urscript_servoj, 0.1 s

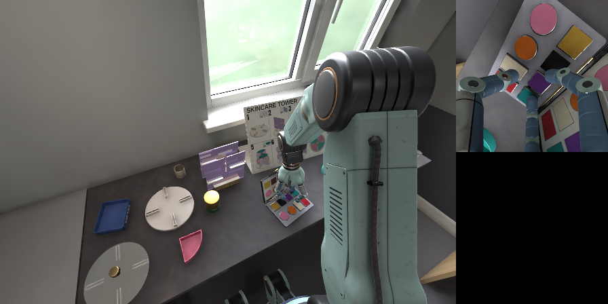R joints 26 24 115 -9 43 -32, 304 -211 36, -26 -8 -96, 94 21 -27, 43, tips 0 -29 146, 25 14 146, -26 15 147. Torso joints 166. Base. Camera 54 176 669, 64 -29 -71, -41 -91 0
servoj([0.4489, 0.4114, 2.0086, -0.1491, 0.7585, -0.5578])
rq_move(178)
set_thumb([0.000, -0.029, 0.146])
set_index([0.025, 0.014, 0.146])
set_middle([-0.026, 0.015, 0.147])
set_torso([0.166])
set_base([0.000, 0.000, 0.0000])

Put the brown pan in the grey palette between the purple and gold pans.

servoj([0.4421, 0.3804, 1.9996, -0.1473, 0.8197, -0.5410])
rq_move(175)
set_thumb([0.000, -0.029, 0.147])
set_index([0.027, 0.015, 0.146])
set_middle([-0.027, 0.016, 0.147])
